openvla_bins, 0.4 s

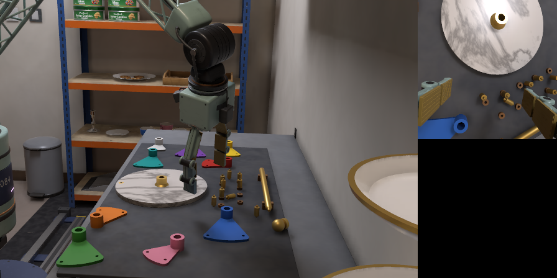R -8 85 1175, -3 84 54, 53 -44 72, 127. Base. Camera 1293, 3 -96 -28

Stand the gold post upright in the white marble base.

172 125 140 169 193 177 142 128 128 128
